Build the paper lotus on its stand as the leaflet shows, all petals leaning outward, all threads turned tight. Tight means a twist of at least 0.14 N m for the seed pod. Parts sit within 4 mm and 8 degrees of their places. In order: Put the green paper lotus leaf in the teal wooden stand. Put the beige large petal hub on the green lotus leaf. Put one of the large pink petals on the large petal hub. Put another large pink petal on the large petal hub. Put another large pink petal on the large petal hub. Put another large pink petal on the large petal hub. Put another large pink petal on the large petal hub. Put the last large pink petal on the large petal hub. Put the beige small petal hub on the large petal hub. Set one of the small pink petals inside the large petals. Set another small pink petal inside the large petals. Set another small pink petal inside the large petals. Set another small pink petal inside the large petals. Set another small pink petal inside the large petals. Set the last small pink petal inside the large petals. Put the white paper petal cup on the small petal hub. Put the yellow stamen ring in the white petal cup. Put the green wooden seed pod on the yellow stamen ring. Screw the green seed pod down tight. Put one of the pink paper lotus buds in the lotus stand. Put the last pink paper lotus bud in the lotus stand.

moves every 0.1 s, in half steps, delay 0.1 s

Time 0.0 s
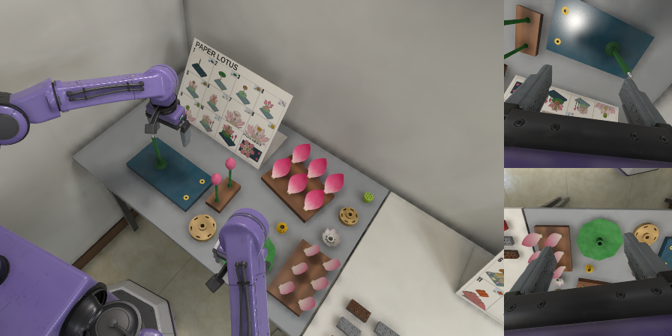C558 R506704305500600500410500544094e507683228 L454712404500600500410500544094e379650366

hold
L489502485
L470504464
L445510430
L417516396
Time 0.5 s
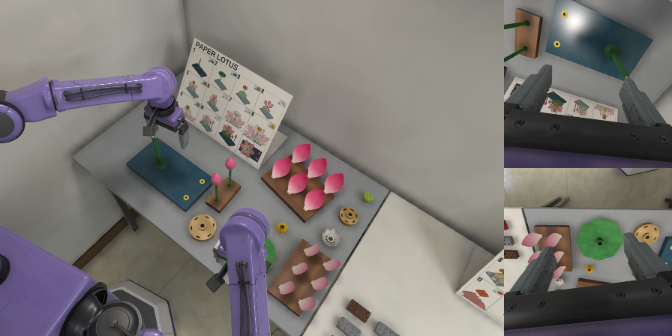C558 R506705305499600500410499544094e507683228 L452712401500600500410500544094e378648366

L399520371e401400455
L388526358
L384530354
L382534353
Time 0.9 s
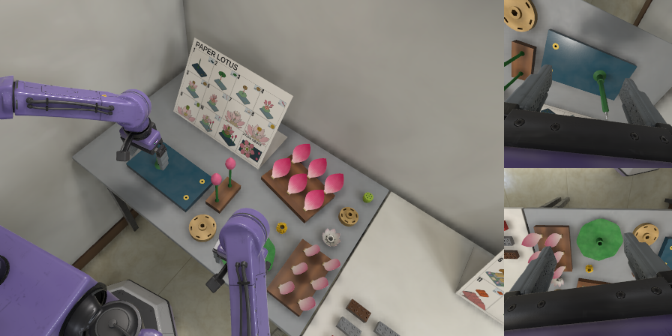C558 R506705305499600500410499544094e507683228 L438716382501600501410500544094e364634360

L384540356e409452457
L386546358e409474490
L400552377e424496521
L423554404e452504525
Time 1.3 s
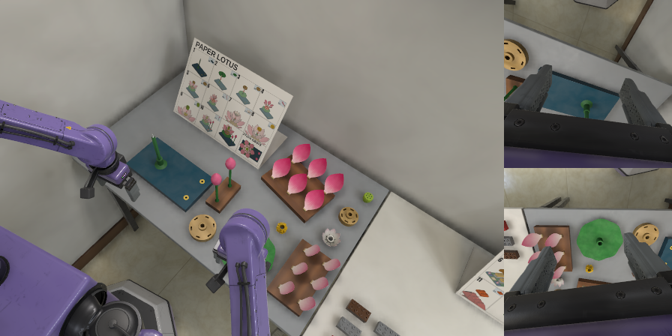C558 R506705305499600500410499544094e507683228 L421722360500600501410500544094e350624352

L450546438
L474530466
hold
L496504494
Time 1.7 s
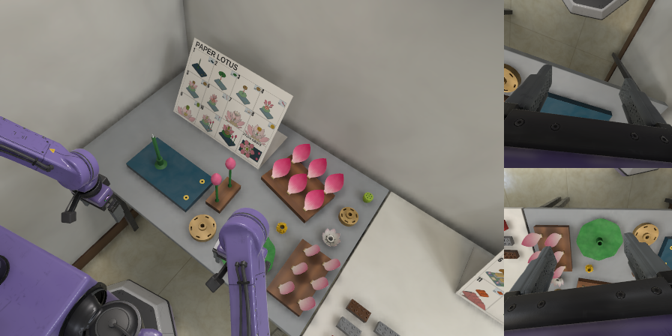C558 R506705305499600500410499544094e507683229 L413728350500600500410500544094e344625354

hold
hold
hold
R500500500500502502500
R500502504502506506500
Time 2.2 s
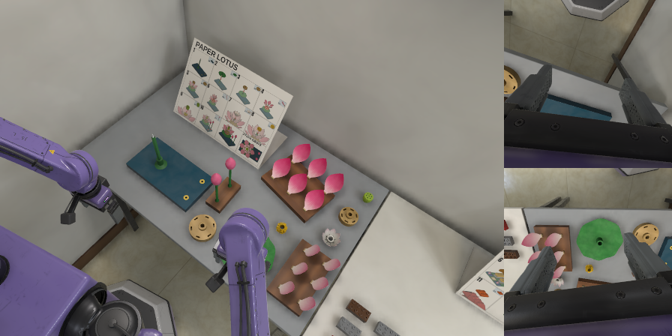C558 R506705305500600500410500544094e507683229 L412729350500600500410500544094e344625354

R497508510501516514500
R497514518502528524500e507512509
R498520526502540534500e511518513
R499526536501554544500e515524517
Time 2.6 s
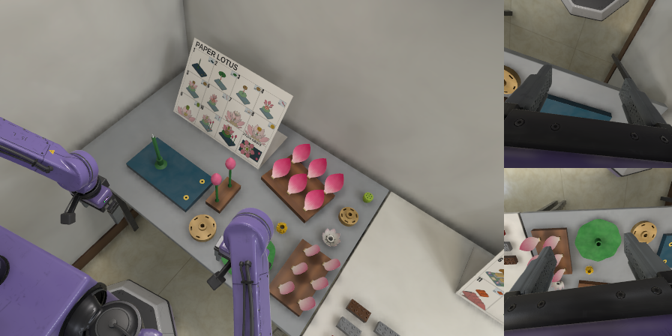C558 R506705306494600501413494550094e507684229 L412729350500600500410500544094e344625354

R501528544498564552500e517524521
R504532552494574558500e518522523
R508534559488582561500e518520527
R516536563482586563500e516520529 Le498500500
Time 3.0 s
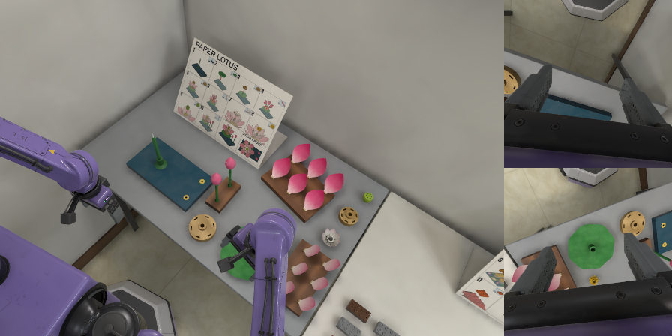C558 R506709312470595506437475574094e509687232 L412729350500600500410500544094e344625354

R523538566476588560500e516516529
R531540566472588558500e516514531 Le498500500
R538540563470584552500e514508529
R542540557469578546500e512504525
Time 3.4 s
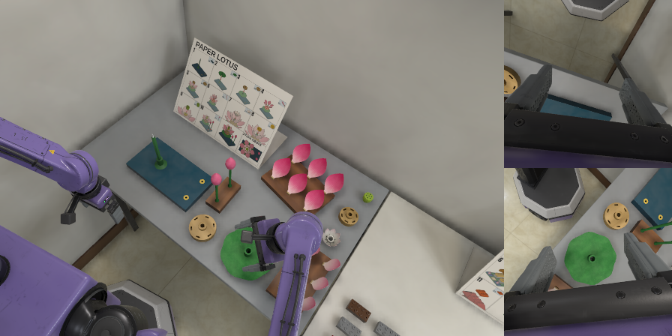C558 R509715322445582515486473595094e512690237 L412729350500600500410500544094e344625354

R545538547471570540500e510502523
R543536539474562532500
R538530529478550525500
R529522520485536517500
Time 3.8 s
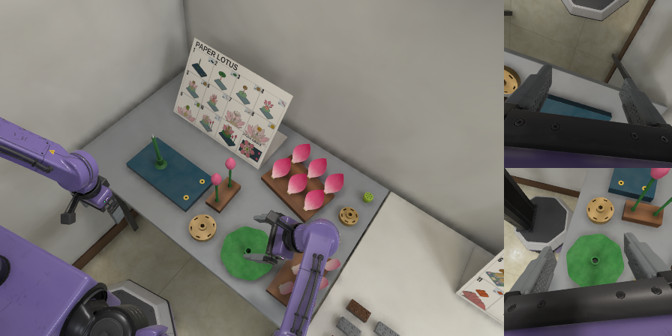C558 R515721331435571527529490595094e514690241 L412729350500600500410500544094e344625354

R517512511491522509500
hold
hold
hold
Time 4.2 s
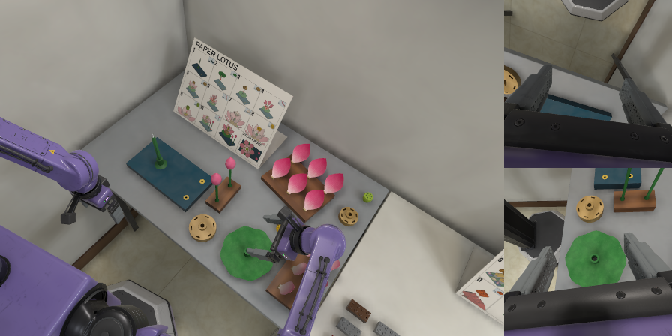C558 R519724333434568532544500590094e514691242 L412729350500600500410500544094e344625354

R500524500
R500552500500498500460
R498594500500498500460
R500626500500500500460
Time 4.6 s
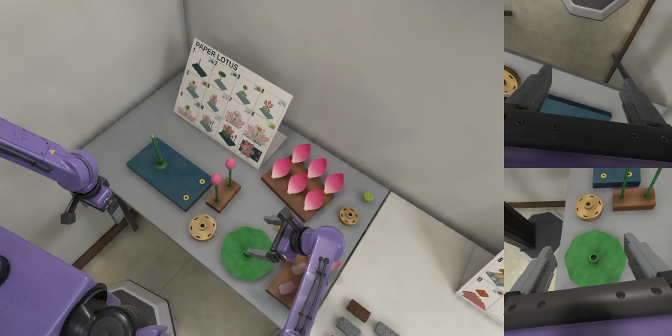C558 R519726333434568533544500590094e514691242 L412729350500600500410500544094e344625354

R500648500
R500652498
R500632498500500498469
R498604498
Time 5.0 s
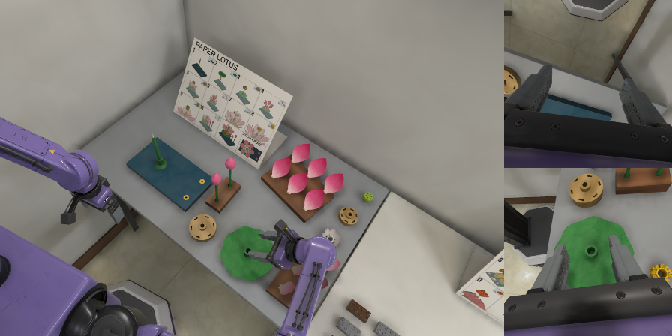C558 R519747333434568532544500590054e515692244 L412729350500600500410500544094e344625354

R500566498
hold
hold
hold
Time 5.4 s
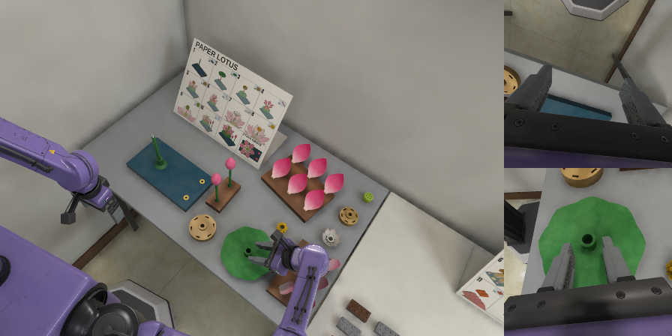C558 R519760333434568532544500590040e516693247 L412729350500600500410500544094e344625354

hold
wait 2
R487508507
R475518512
R465528518
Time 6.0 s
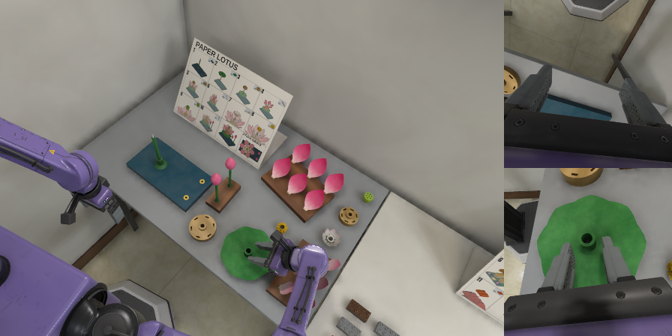C558 R518761333434568532544500590040e516693247 L412729350500600500410500544094e344625354

R465532516
R475524512
hold
hold
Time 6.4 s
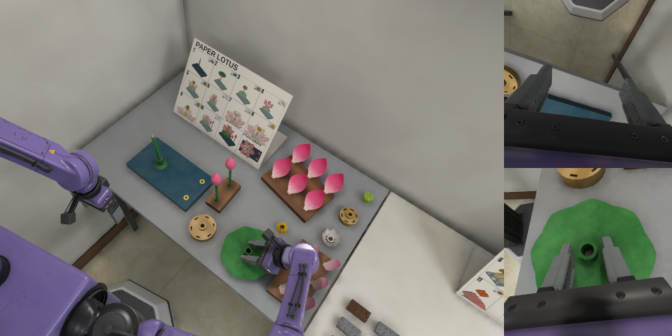C558 R514765336434568532544500590040e517693249 L412729350500600500410500544094e344625354

R498502500
hold
R500500500500500500484
R500500500
hold
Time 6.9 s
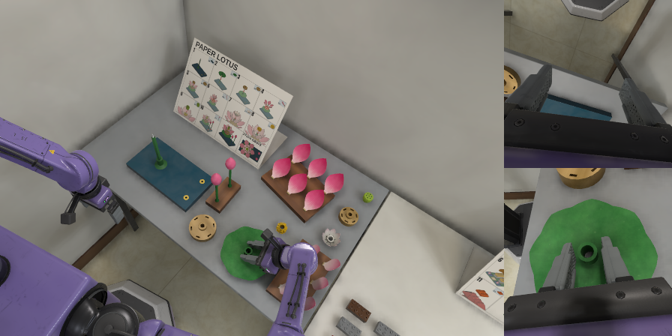C558 R513766336434568532544500590025e517694249 L412729350500600500410500544094e344625354

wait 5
R500488500
R500466502
R501434512
R500402526
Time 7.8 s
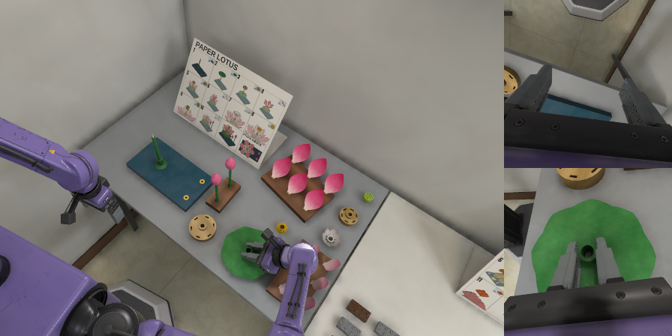C558 R513764336434568532544500590025e516693249 L412729350500600500410500544094e344625354

R501374544
R502356558
R503344568
R505340573
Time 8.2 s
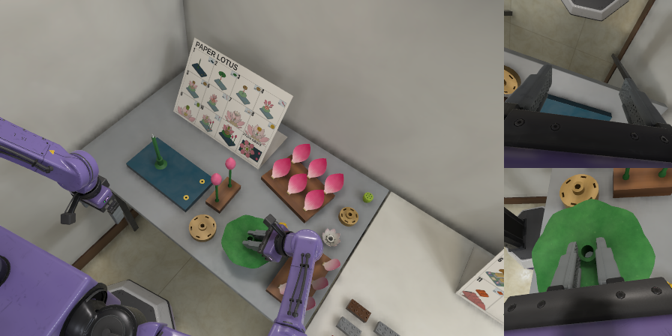C558 R514748341434568532544500590024e517691249 L412729350500600500410500544094e344625354

R505340575e512468559
R503342574e511466571
R503360570e507466571
R502386560e505466569
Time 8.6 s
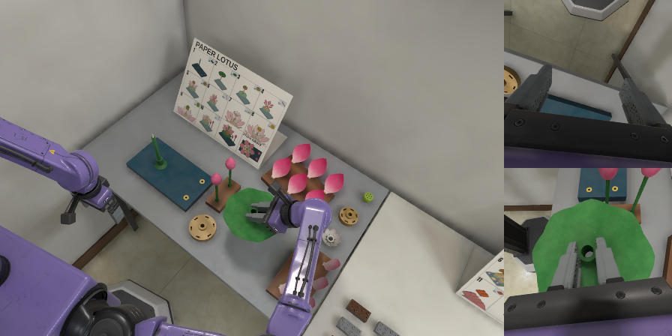C558 R514723352434568532544500590024e518687257 L412729350500600500410500544094e344625354

R501422544e502478550
R500456526e500486528
hold
R500494504500502500500
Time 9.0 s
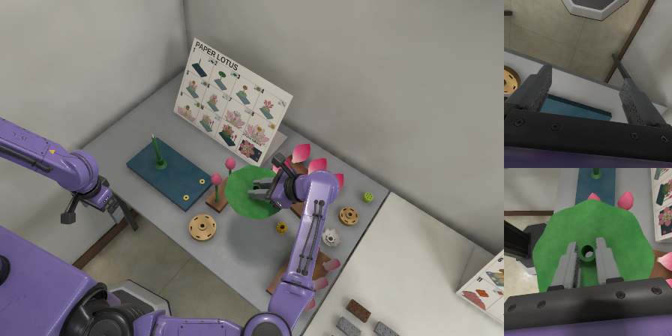C558 R515708360434568532544500590024e519682266 L412729350500600500410500544094e344625354

hold
hold
hold
R500500500500500500497 B500500504
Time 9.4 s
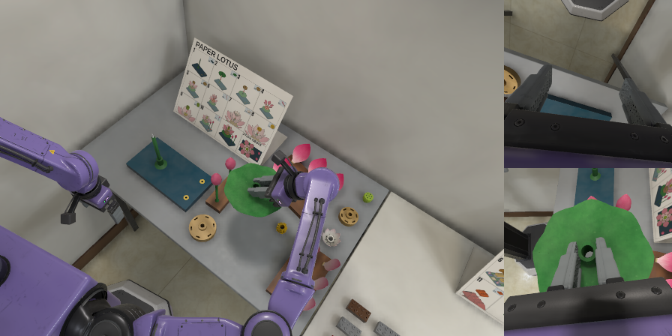C558 R515707361435568532544500590024e519682266 L412729350500600500410500544094e344625354

R500500500500500500496 B500500516
R500500500500500500509 B500500535
R498500504 L498500502 B500500553
R496500506 L496500504 B500500565
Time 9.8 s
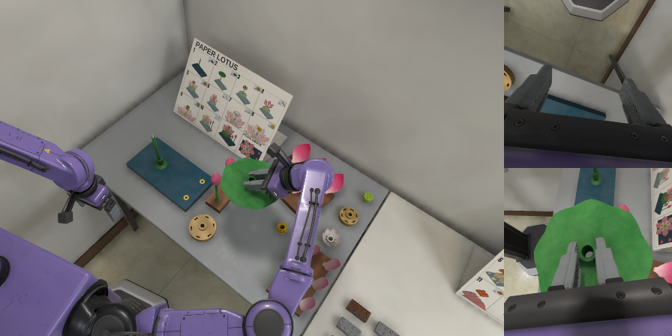C558 R510708368433568529539500592023e519682272 L408729351500600500408500539094e341625353

B500500571
R496500502 B500500571
B500500566
B500500554
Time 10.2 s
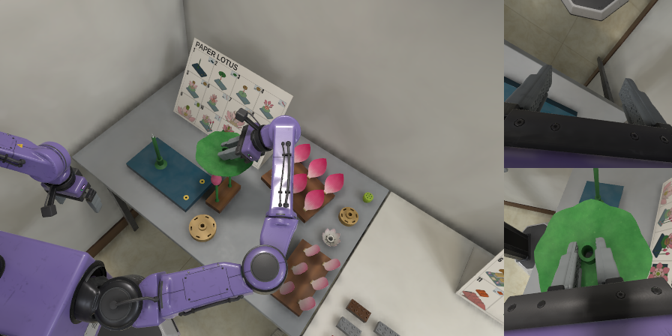C558 R490708392429568515520500598023e518682298 L394729355500600500402500520094e328625343

B500500539
R502500498 B500500520
R504500496 L502500498
R506500496
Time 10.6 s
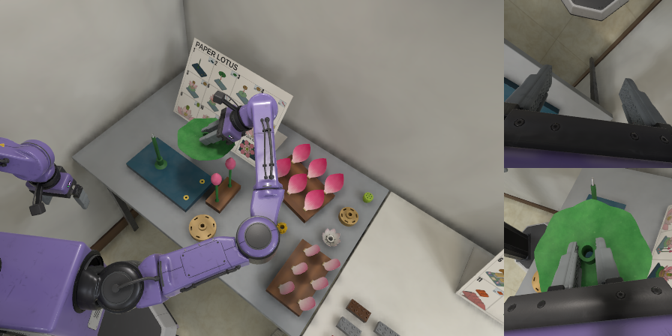C558 R478708401428569508511500599023e515682314 L386729356500600500401500511094e321625336

hold
hold
hold
hold
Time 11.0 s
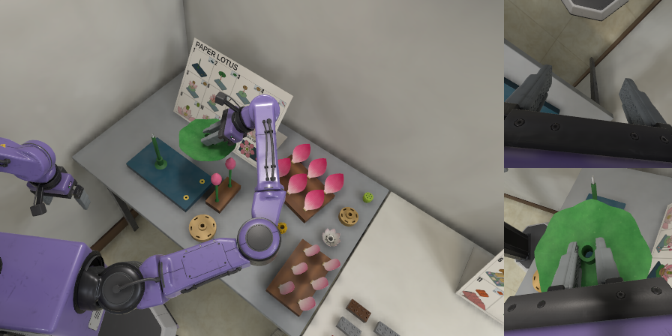C558 R479708401427568508511500599023e516682313 L387729355500600500401500511094e321625336

hold
R474498506500496500500
R443496514500494500500
R398496527500488500500
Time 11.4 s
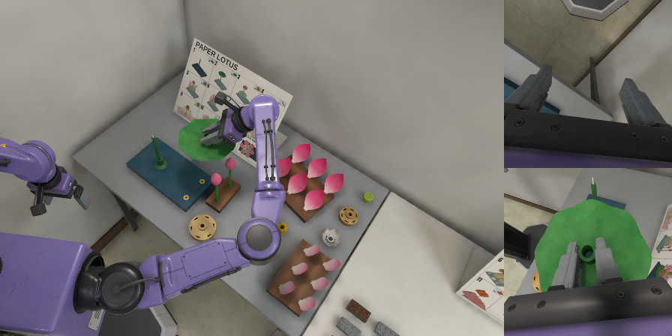C558 R478708401427568508510500599023e516682314 L387729355500600500401500511094e321625336

R365496537500484500500
R341498541500482500500e462486580
R333502542502480500500e454486587
R341512539502482500500e452494581
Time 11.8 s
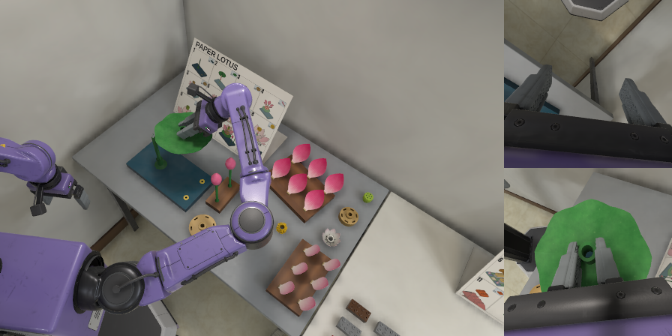C558 R458707406427569501502501600023e512680322 L387729355500600500401500511094e321625336

R361520534502484502500e453498573
R402534525
R441542516
R473536508
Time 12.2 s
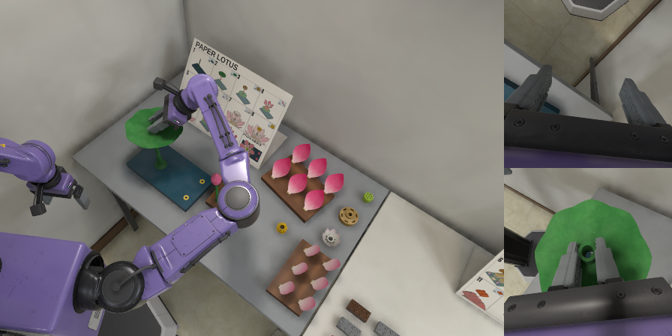C558 R438710411427568495494500600023e505679334 L387729356500600500401500511094e321625336

R492522501
hold
hold
hold
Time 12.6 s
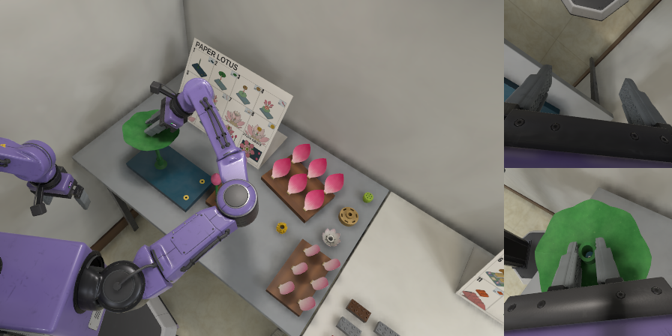C558 R436714412427568496494500600023e504680335 L387729355500600500401500511094e321625336

R498510498500498500500
R498522498500498498497
R498536496500498498496
R498542498500498500509
R500546498
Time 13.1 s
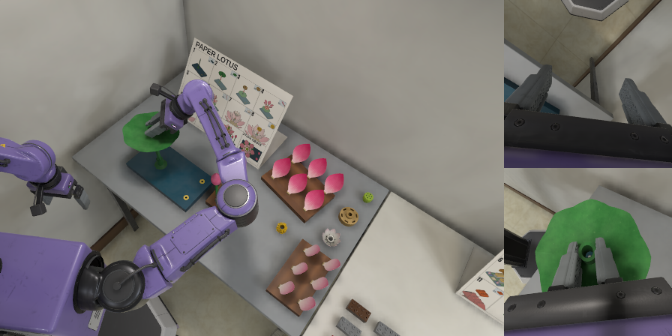C558 R436717412427568495493500600023e504681335 L387729355500600500401500511094e321625336

R500548500500500500500
R502556500e502524502
R500568500500500498497e502528500
R500592500498500498509e500540506
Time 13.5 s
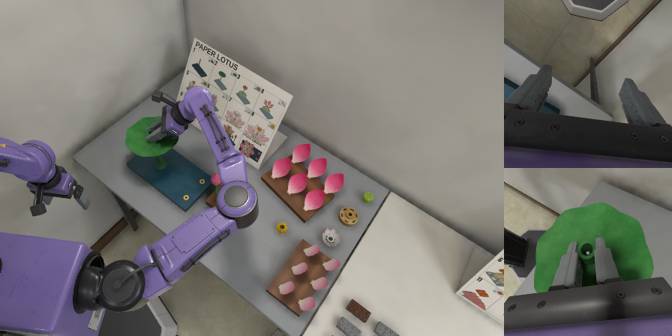C558 R436722412427568495493499600022e504683335 L387729355500600500401500511094e321625336

R498616500
R498642500
R501502510498500498500
R499460512502500500509
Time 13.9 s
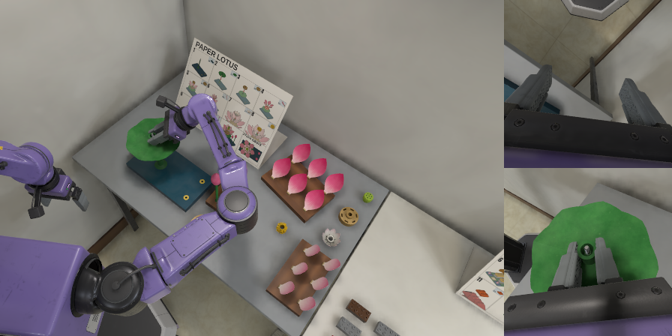C558 R436730411424565496494499600024e504688336 L386728354500600501401500511094e321625336

hold
hold
hold
hold
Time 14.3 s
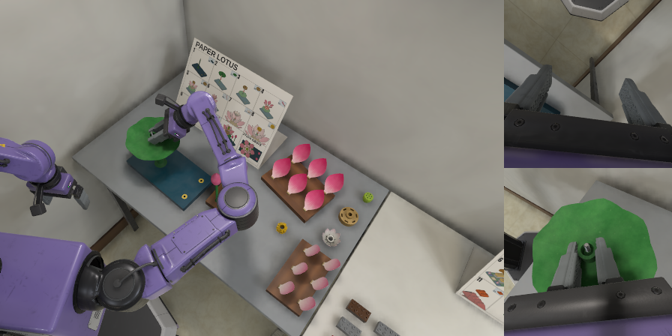C558 R436725413425566497494498600024e504685335 L386728355500600500401500511094e321625336

hold
R502484498e500502502
R500466498
R500450500
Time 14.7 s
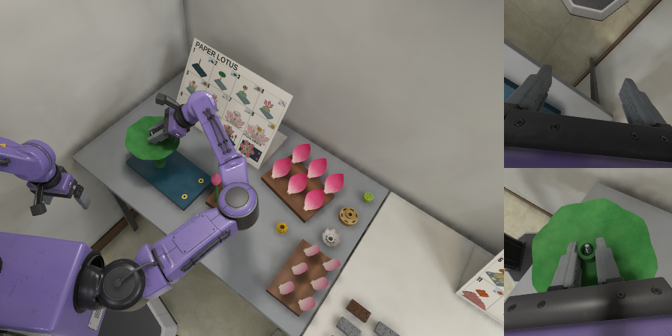C558 R436725413424565497494498600024e504684335 L387729356500600500401500511094e321625336

R500444500
R500444500
R498448500
R498462500
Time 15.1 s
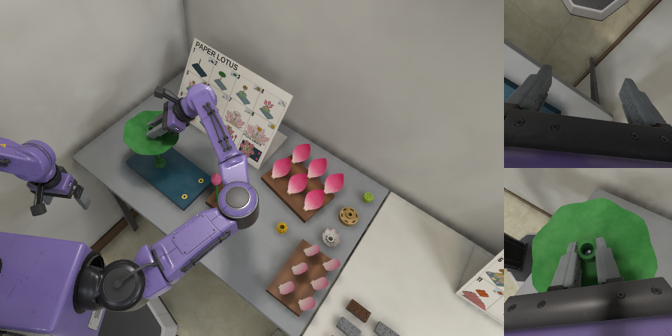C558 R436717413424565497494498600024e504682335 L387729355500600500401500511094e321625336

hold
hold
hold
hold
